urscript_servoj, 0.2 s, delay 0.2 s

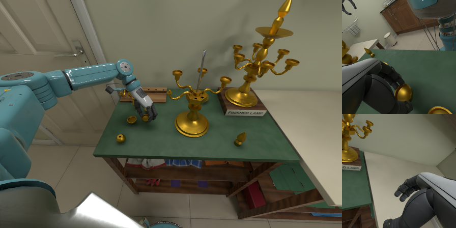R joints 126 76 -83 127 80 -95 75, 455 -332 295, 5 12 -99, 91 -41 0, 52, tips 15 13 124, 24 80 125, 6 80 125. L joints 86 60 -84 81 123 -77 -80, 485 311 52, -9 -1 -100, 9 100 -2, 36, tips 15 -21 124, 24 -72 125, 6 -72 125. Torso joints 234. Base. Camera 172 34 488, 63 30 -72, 43 -90 0
servoj([2.2013, 1.3219, -1.4491, 2.2203, 1.3920, -1.6582, 1.3110]) # right
rq_move(116) # right
set_thumb([0.015, 0.013, 0.124]) # right
set_index([0.024, 0.080, 0.125]) # right
set_middle([0.006, 0.080, 0.125]) # right
servoj([1.4983, 1.0485, -1.4740, 1.4090, 2.1428, -1.3470, -1.4005]) # left
rq_move(160) # left
set_thumb([0.015, -0.021, 0.124]) # left
set_index([0.024, -0.072, 0.125]) # left
set_middle([0.006, -0.072, 0.125]) # left
set_torso([0.234])
set_base([0.000, 0.000, 0.0000])

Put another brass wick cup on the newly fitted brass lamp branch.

servoj([2.1958, 1.3233, -1.4530, 2.2223, 1.3871, -1.6530, 1.3125]) # right
set_index([0.024, 0.081, 0.125]) # right
servoj([1.6175, 1.1028, -1.4534, 1.5011, 2.1588, -1.3109, -1.1177]) # left
rq_move(199) # left
set_thumb([0.016, -0.037, 0.121]) # left
set_index([0.023, -0.063, 0.124]) # left
set_middle([0.006, -0.064, 0.123]) # left
set_torso([0.236])
